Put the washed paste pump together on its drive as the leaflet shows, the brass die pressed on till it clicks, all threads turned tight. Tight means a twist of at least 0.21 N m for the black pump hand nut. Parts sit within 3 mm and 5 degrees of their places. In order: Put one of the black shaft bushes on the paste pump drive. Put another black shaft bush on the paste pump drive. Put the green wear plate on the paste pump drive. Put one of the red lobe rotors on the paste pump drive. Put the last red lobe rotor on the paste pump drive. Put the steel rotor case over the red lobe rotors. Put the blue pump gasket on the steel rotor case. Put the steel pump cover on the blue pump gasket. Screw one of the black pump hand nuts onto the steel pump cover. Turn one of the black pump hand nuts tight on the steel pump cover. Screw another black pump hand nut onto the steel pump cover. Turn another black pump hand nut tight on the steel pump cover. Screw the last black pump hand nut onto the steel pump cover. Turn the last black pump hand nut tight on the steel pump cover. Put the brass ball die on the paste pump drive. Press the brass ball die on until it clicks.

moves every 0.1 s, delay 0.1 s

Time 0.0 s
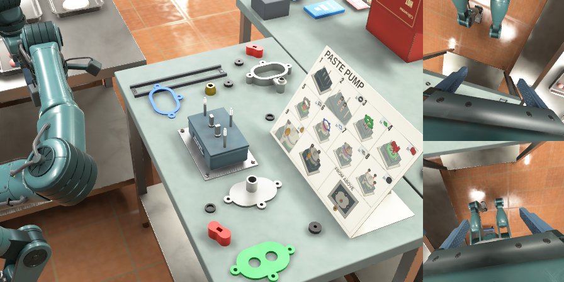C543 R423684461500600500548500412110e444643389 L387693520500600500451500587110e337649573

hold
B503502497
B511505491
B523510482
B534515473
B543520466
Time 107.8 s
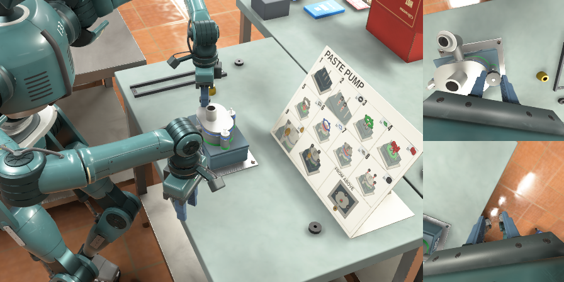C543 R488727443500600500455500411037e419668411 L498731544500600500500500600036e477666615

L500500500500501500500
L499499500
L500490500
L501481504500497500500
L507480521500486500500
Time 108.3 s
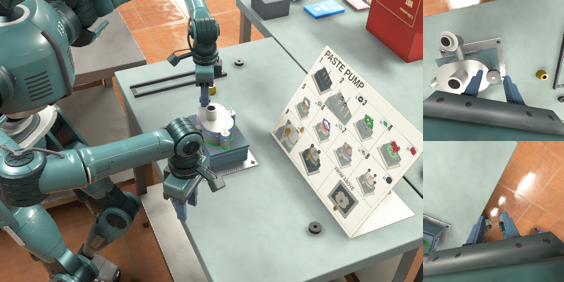C543 R488727443500600500455500411037e419668411 L498728545500600500500500600046e476666615

L513486540500475500503
L517500552500468500500
L519513556500465500500e472510532
L519518557500463500500e473509527
L519518557500463500500
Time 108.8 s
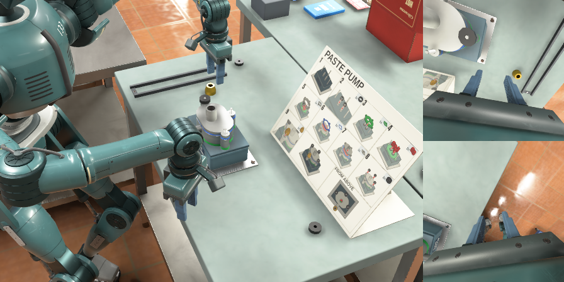C543 R488727443500600500455500411037e419668411 L506727569500600500449500586049e465668629

L519519558501464500500
L519520558501464500503
L519519557500464500500
L519519557500464500500
L519519557500463500500
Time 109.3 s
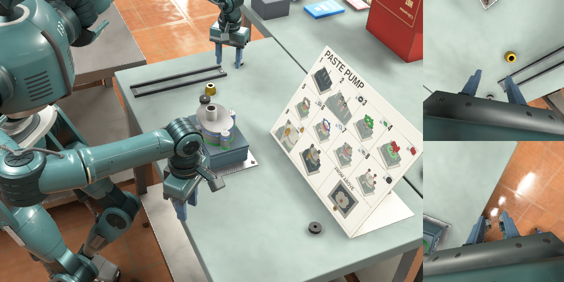C543 R488727443500600500455500411037e419668411 L516738600499600499406500534052e454674639

L519519557500464499500
L518518553501467499500
L516516547501470500503
L513512536500477500500
L509508523500485499500
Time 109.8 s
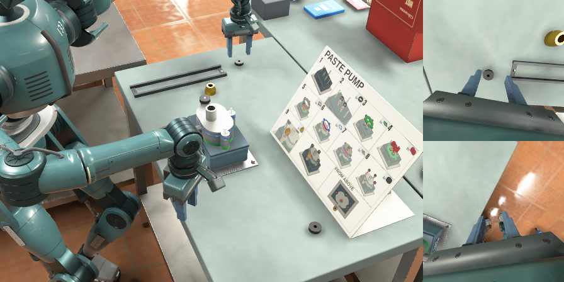C543 R488727443500600500455500411037e419668411 L525748631500600499405499468052e453676639

L504504511501492499500
L502501503
L501500500500500500500
hold
hold
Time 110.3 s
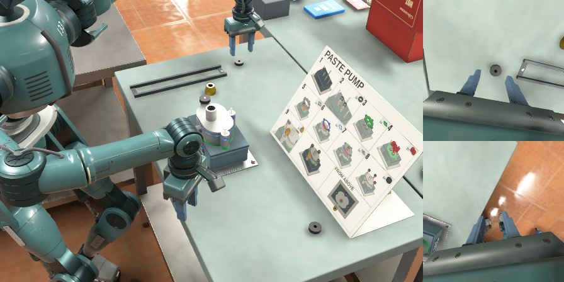C543 R488727443500600500455500411037e419668411 L526749634500600500408500461055e454676639

hold
hold
hold
L500500499
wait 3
L498507500500509500500
L497514500500517500500
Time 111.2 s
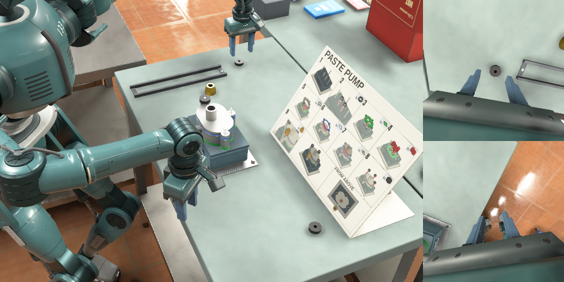C543 R488727443500600500455500411037e419668411 L526749634500600500407500463055e454676639

L497521500500519500500
L497524499500518500500
L498522499500511500500e506500497
L499516500
L500508500
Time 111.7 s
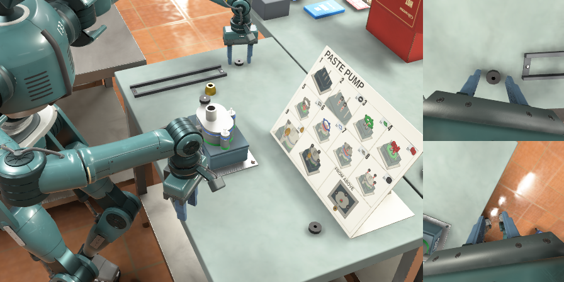C543 R488727443500600500455500411037e419668411 L525759633500600500400500490055e456677638

hold
L500503500500500500460
L500503500500500500460
L500503500500500500460
L500503501500500500460
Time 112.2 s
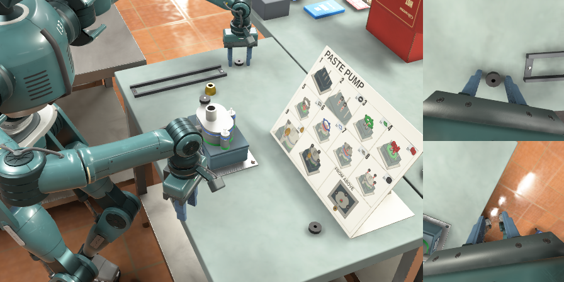C543 R488727443500600500455500411037e419668411 L525761633500600500400500491046e456677637

L500503501500500500463
hold
hold
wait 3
L500493497499497500500
L499483491499492500500
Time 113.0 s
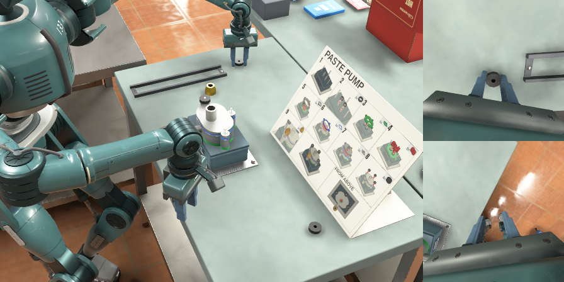C543 R488727443500600500455500411037e419668411 L525761633499600500400500490030e456677637

L498478474500479500500
L496478458501465500500
L496480449500458500500
L495481446499455500500
L494481445499454501500
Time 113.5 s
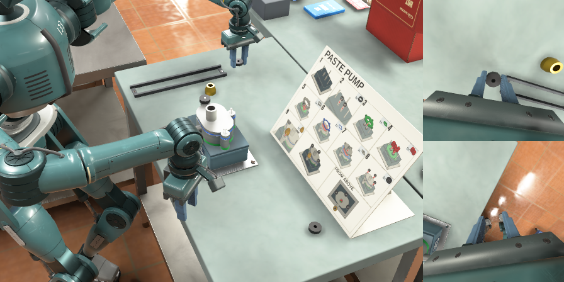C543 R488727443500600500455500411037e419668411 L523751617500600500416500446030e455676638

Re499500500 L494481445500453501500e515492489
L495482444500453501500e519491485
L495481444500454500500e520491483
L494482445499454500500e521489480
L494482445499453500500
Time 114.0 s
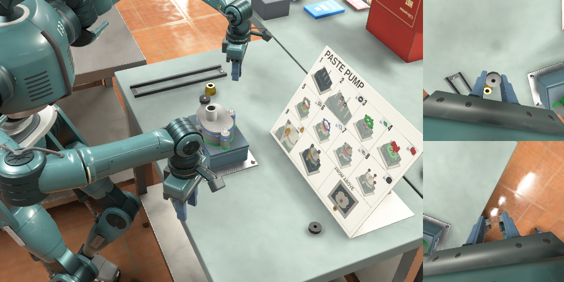C543 R488727443500600500455500411037e419668411 L521740586500600501486501401030e463672632

L495482445499453501500
L494482445500454501500
L494482445500454501500
L495482445499454500500
L495482447499455500500e519486463
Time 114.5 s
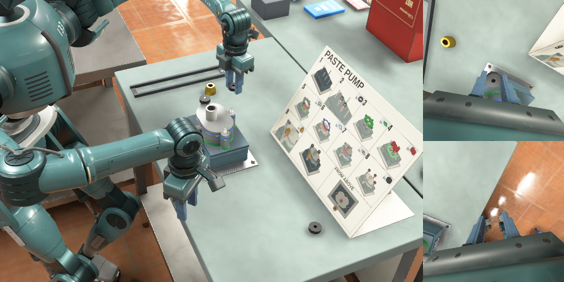C543 R488727443500600500455500411037e419668411 L518729553500600500573500432030e478664612

L495485452500459500500e516485463
L496493463500469500500e511490471
L497501475499479500500
L499503488499489500500
hold
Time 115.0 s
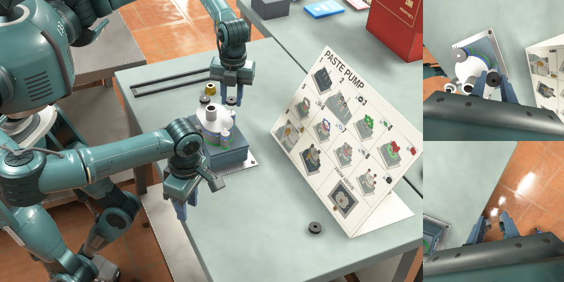C543 R488728443500600500455500411037e419668411 L516725533500600500598500482030e483660599

L500500500
hold
hold
L501502502501500501500
L501503503
L500505502
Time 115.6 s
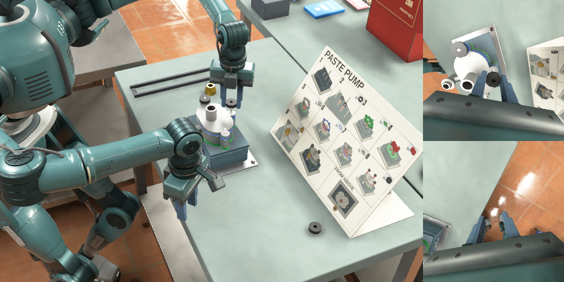C543 R488727443500600500455500411037e419668411 L516725533500600500599500485030e483660599

L500506501
L500506500
L500505500
L500504500
L500503500
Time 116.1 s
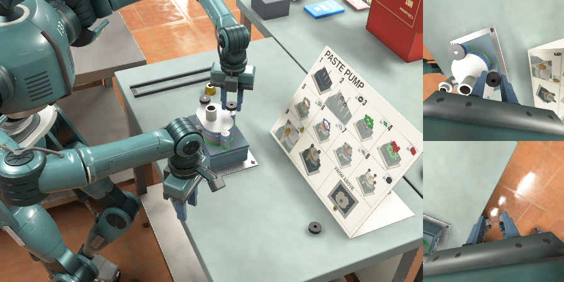C543 R488727443500600500455500411037e419668411 L516728533500600501599501485030e484662599

L500502500
hold
hold
hold
L500502500
L500504500
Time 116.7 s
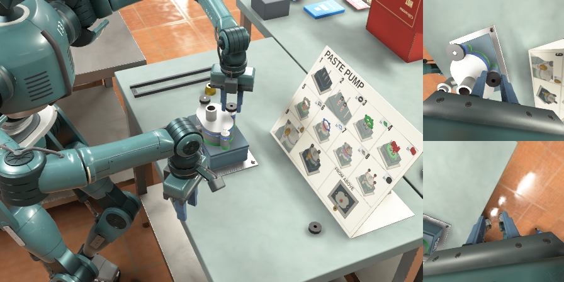C543 R488727443500600500455500411037e419668411 L516729533500600501599500485030e484662599

L500505500
L500505500500504500500
L501503500500524500500
L501503500500546500500
L501503500500557500500
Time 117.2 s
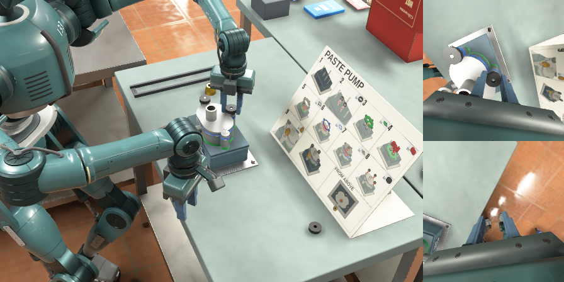C543 R488727443500600500455500411037e419668411 L516731533500600501592501462030e484663599

L501503500500559499500e500502501
L500503500500559499500
L500503500500559499500
L500503500500559499500
L500503500500559499500
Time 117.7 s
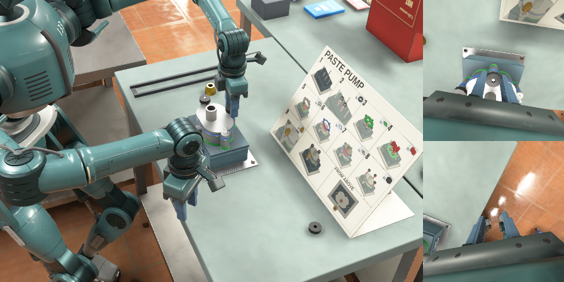C543 R488727443500600500455500411037e419668411 L516731533501600501519501402030e484665599

L500503500500559500500e500501500
L500502500500560500500
L500502500500560499500
L500502500500559499500
L500502500500559500500
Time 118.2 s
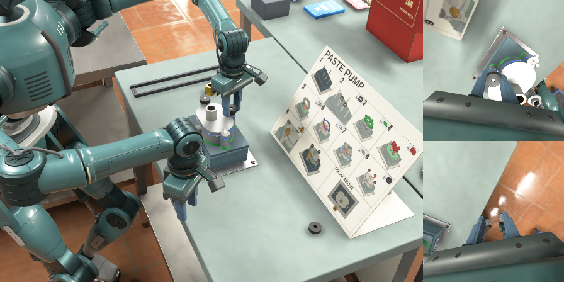C543 R488727443500600500455500411037e419668411 L516731533501600500414501449030e484666600

L500502501500559500500e499501503
L500502501499559499500
L500502501500559499500
L500502501500559499500
L500502501500559499500e500500500
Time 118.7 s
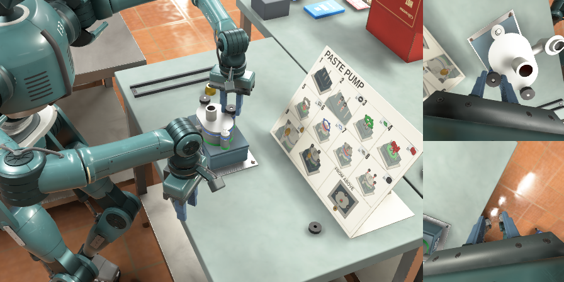C543 R488727443500600500455500411037e419668411 L516731533500600499415500553030e484668600

L500502501500559499500
L500502501499560499500
L500502501499560500500
L501502501500559499500
L501502501499559499500
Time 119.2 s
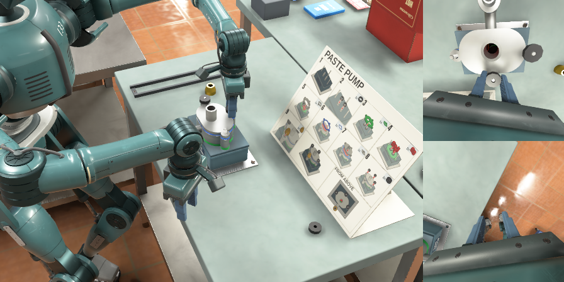C543 R488727443500600500455500411037e419668411 L515731533499600500510500599030e484669600

L501502501499555500500e500500500
L501502501500535500500
hold
hold
hold
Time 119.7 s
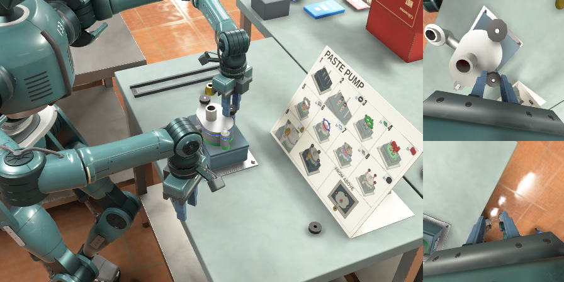C543 R488727443500600500455500411037e419668411 L515731533499600500567500574030e484669600

L501502501500500500512
hold
L500501500
hold
L500499500500488500500
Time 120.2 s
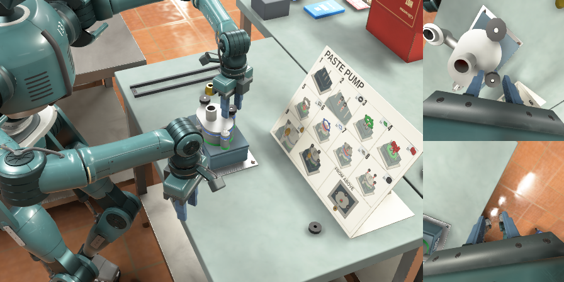C543 R488727443500600500455500411037e419668411 L516731533499600500567500574042e484669600

L500499500500466500500
L500498500500450500500
L500498499500445500500
L500498500500445500500e500495499
L501499500500445500500
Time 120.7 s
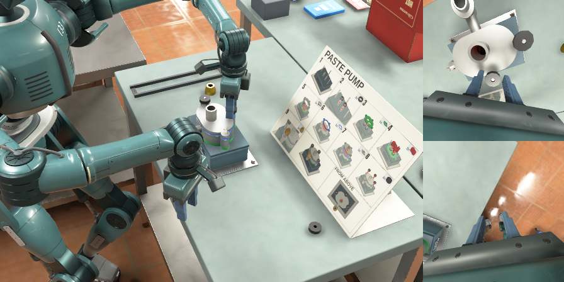C543 R488727443500600500455500411037e419668411 L516731533499600500498500600042e484668600

L501499500500444500500
L500499500501444500500
L500500500501445500500
L500500499500445500500e500497499
L500500500500445500500
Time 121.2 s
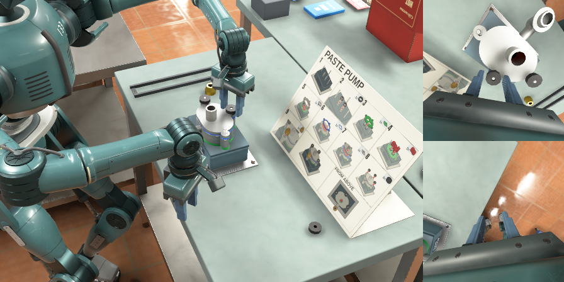C543 R488727443500600500455500411037e419668411 L516730533500600500418500557042e484667600

L500500500500445500500
L500500500500445500500
L500500500500444500500e499495501
L500500500500444500500
L500500500500445500500
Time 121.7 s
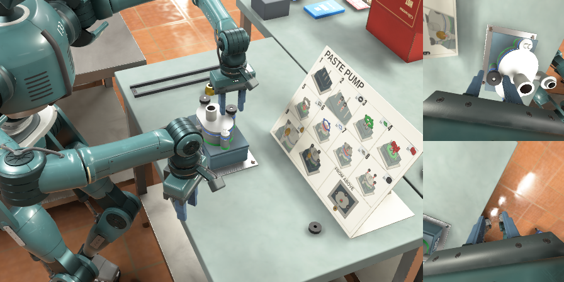C543 R488727443500600500455500411037e419668411 L516730533500600500415500448042e484665600

L500500500500445500500
L500500500500445500500e500495498
L500500500500445501500
L500500500500445500500
L500500500500444500500
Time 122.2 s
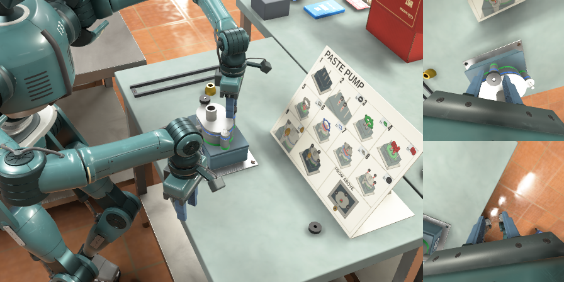C543 R488727443500600500455500411037e419668411 L516730533500600500491500400042e484664599

L500500500500444500500
L500500500500445501500
L500500500500445501500e499493499
L500500500500457500460
L500499500500479500460
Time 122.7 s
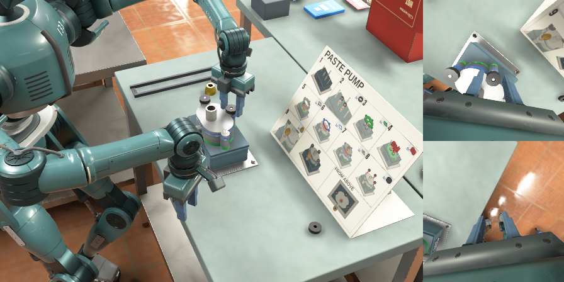C543 R488727443500600500455500411037e419668411 L516730533500600500586500450041e484662599

L499500500500495500464
L500500500
hold
hold
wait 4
L500500500500523500500
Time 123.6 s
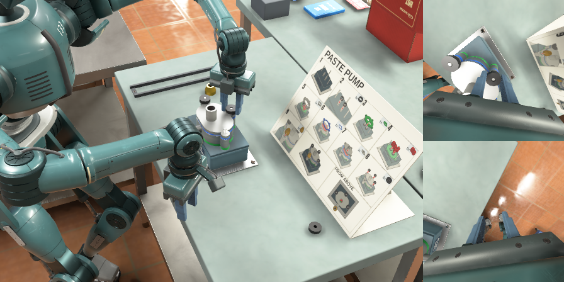C543 R488727443500600500455500411037e419668411 L516730533500600500591500459030e484662599

L500500500500547500500
L500500500500555500500
L500500500500555499500
L500500500500556499500
L500500500500556500500e500500500
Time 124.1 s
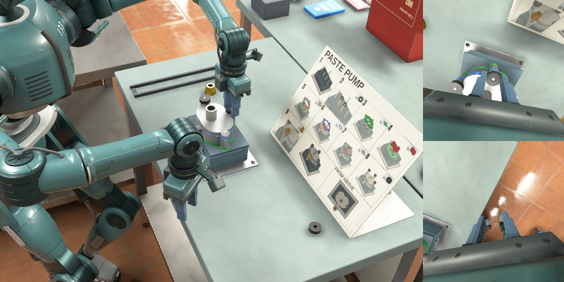C543 R488727443500600500455500411037e419668411 L516730533500600500537500407030e484664599

L500500501500555500500
L500500501500555499500
L500500501499556499500
L500500501499556500500
L500500501500555500500e500500500
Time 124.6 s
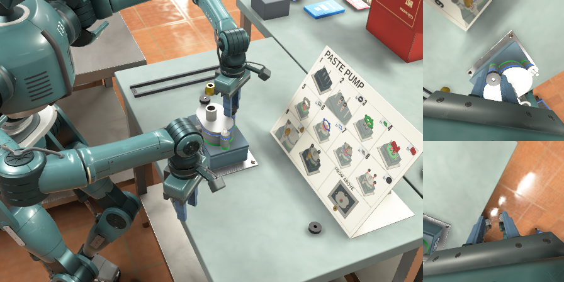C543 R488727443500600500455500411037e419668411 L516730533500600500430500429030e484666599

L500500501500555500500
L500500501500556500500
L500500501500556499500
L500500501500555499500
L500500501500555499500e500500500
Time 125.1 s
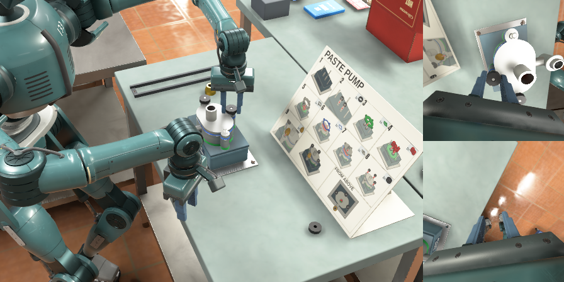C543 R488728443500600500455500411037e419668411 L516730533500600500403500525030e484667599

L501500501499556499500
L501500501499556499500
L501500501499555499500
L501500501499555499500
L501500501499556499500e499499502
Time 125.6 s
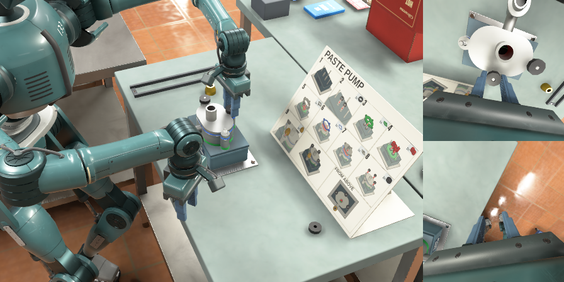C543 R488727443500600500455500411037e419668411 L516730533500600500464499593030e484668600

L501500501499556499500
L501500501499555499500
L501500500499551499500
L501500500499532500500
L501500500500512500500
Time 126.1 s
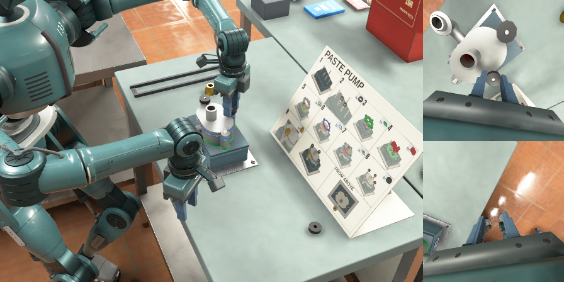C543 R488727443500600500455500411037e419668411 L516730533500600500565500576030e484669600

hold
hold
L501500500500499500512
hold
hold
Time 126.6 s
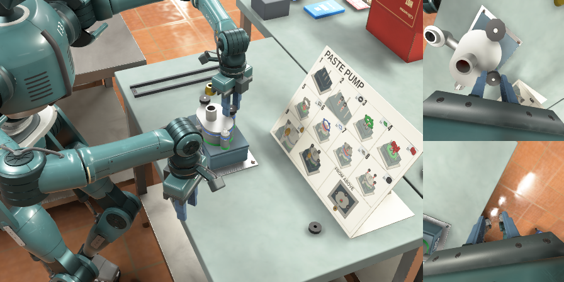C543 R488727443500600500455500411037e419668411 L516730533500600500569500572036e484669600

hold
L499500500499496500500
L500500500500477500500
L500500500500456500500e500495499
L500500500500446500500
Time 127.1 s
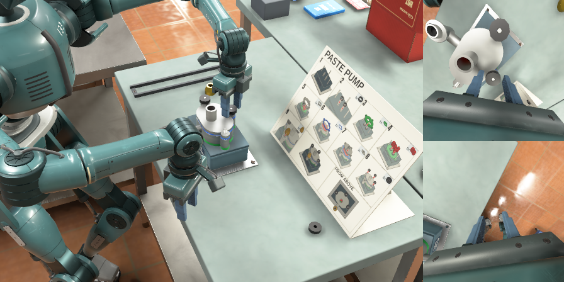C543 R488727443500600500455500411037e419668411 L516730533500600500557500582042e484669600

L500500500500445500500
L500500500500445501500
L500500500500445501500
L500500500500445500500
L500500500500445500500e499495501
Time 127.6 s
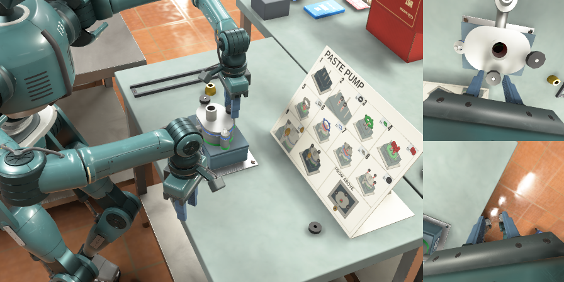C543 R488727443500600500455500411037e419668411 L516730533500600500450500587042e484668600

L500500500500444500500
L500500500500444500500
L500500500500445500500
L500500500500445500500
L500500500500445500500e500497499
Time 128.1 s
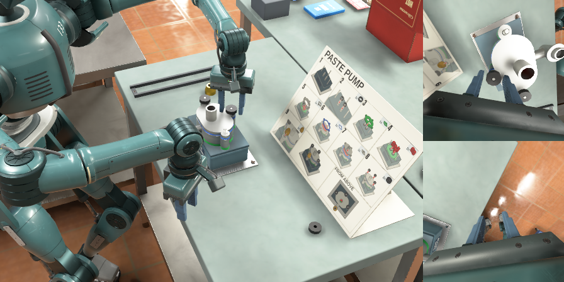C543 R488727443500600500455500411037e419668411 L516730533500600500400500500042e484667600

L500500500500445500500
L500500500500445500500
L500500500500444501500e499496501
L500500500500444501500
L500500500500445500500
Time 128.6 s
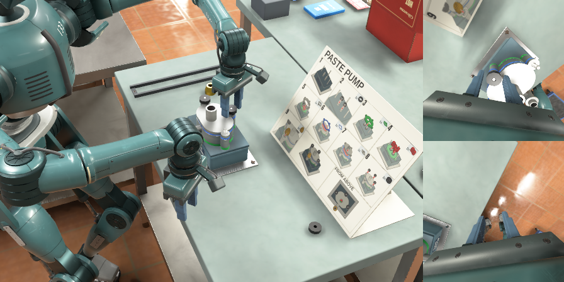C543 R488727443500600500455500411037e419668411 L516731533500600500441500419042e484665599

L500500500500445500500
L500500500500445500500
L500500500500445500500e500495498
L500500500500445500500
L500500500500444500500
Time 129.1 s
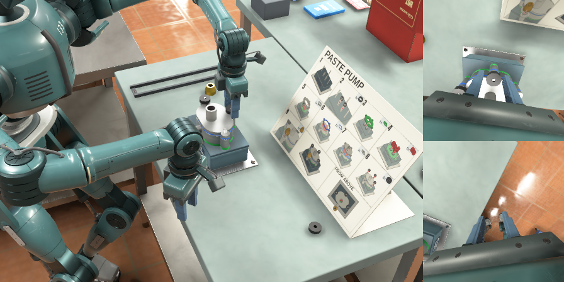C543 R488727443500600500455500411037e419668411 L516730533500600500550500413042e484664599

L500500500500448501460
L500500500500468501460
L500500500500489500460
L500500500500498500467
L500500500500500500500
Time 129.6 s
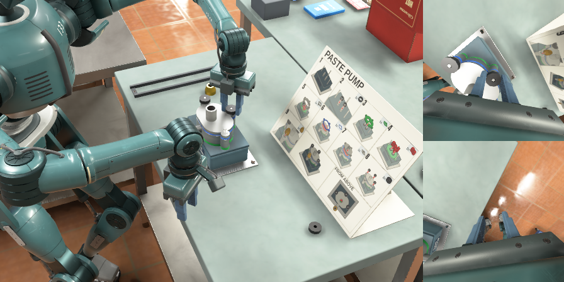C543 R488727443500600500455500411037e419668411 L516731533500600500590500457030e484663599

hold
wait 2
L500500500500524500500e500498499
L500500500500547500500
L500500500500555499500
L499500500500555499500
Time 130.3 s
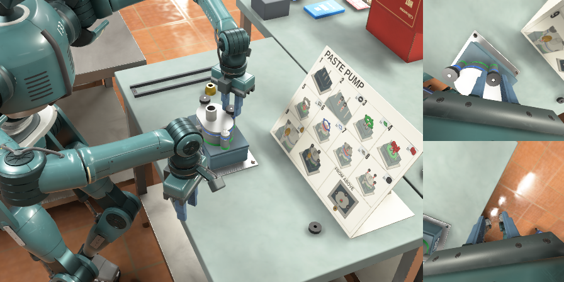C543 R488728443500600500455500411037e419668411 L516731533500600500563500422030e484664599

L499500500500555499500
L499500500500555500500e500500500
L499500500500555500500
L499500501500556500500
L499500501499556500500
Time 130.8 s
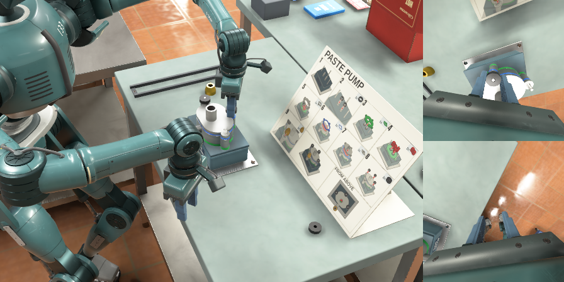C543 R488727443500600500455500411037e419668411 L516731533500600500475500403030e484665599

L499500501499555500500
L499500501500555500500e499502503
L500500501500556500500
L500500502500556500500
L500500502500555499500e499501503
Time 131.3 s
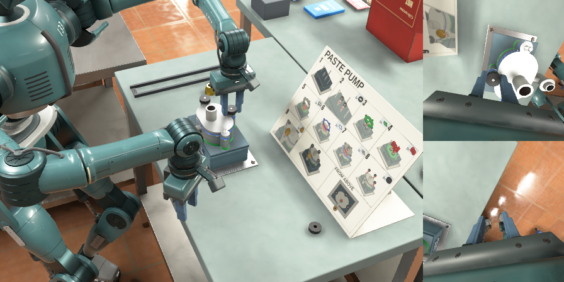C543 R488728443500600500455500411037e419668411 L516731532500600500403500474030e484667599

L500500502500555499500
L501500502500555500500
L501500502500555499500
L501500502499555499500e499500503
L501500502499555499500
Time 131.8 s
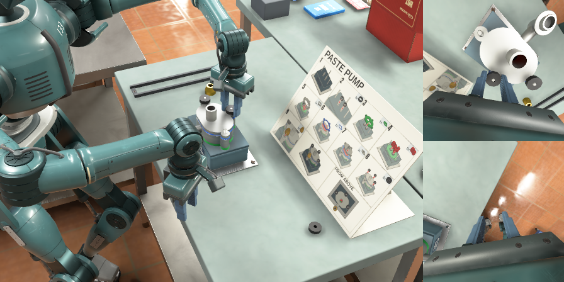C543 R488727443500600500455500411037e419668411 L515731533500600500437499578030e484668600

L501500501499555499500
L502500501499555499500
L502500501499556499500
L502500501499556499500e500499500
L502500500499551499500
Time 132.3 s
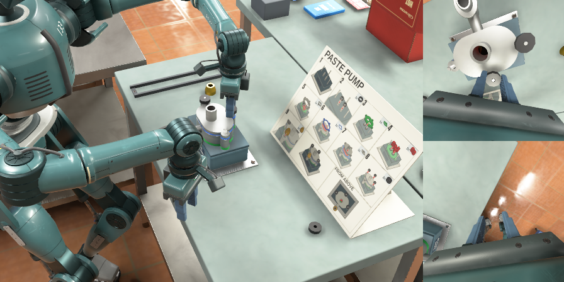C543 R488727443500600500455500411037e419668411 L515731533500600501526500597030e484669600

L501500500499532499500
hold
hold
hold
L501500500499500500512
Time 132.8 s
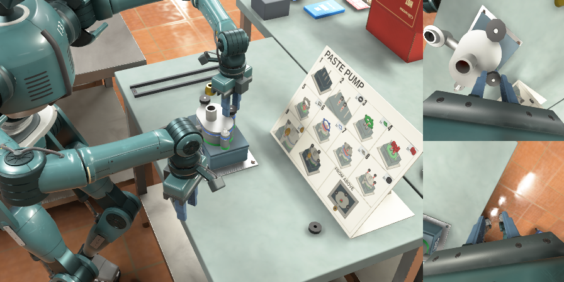C543 R488727443500600500455500411037e419668411 L515731533500600500569500573030e484669600

hold
L501500500
hold
L500500500500487500500
L500500500500465500500
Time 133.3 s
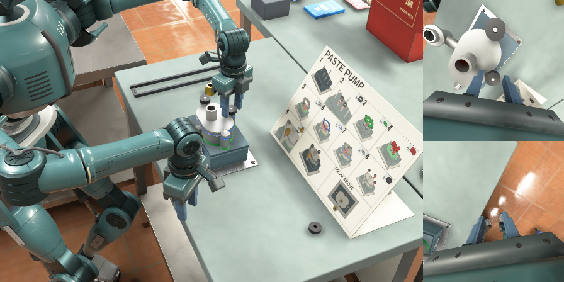C543 R488727443500600500455500411037e419668411 L516731533500600500567500574042e484669600

L500500500500450500500
L500500500500446500500e500496499
L500500500500445501500
L499500500500445501500
L500500500500444500500
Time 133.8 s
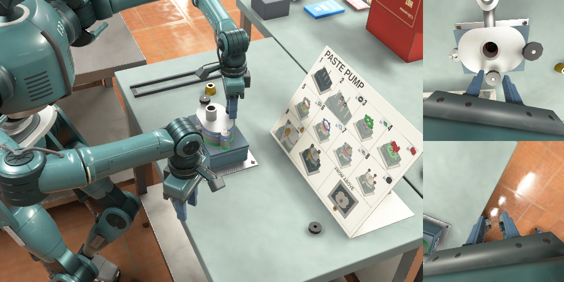C543 R488727443500600500455500411037e419668411 L516731533500600500469500595042e484668600

L500500500500444500500
L500500500500445500500e500496499
L500500500500445500500
L500500499500445500500
L500500500500445501500
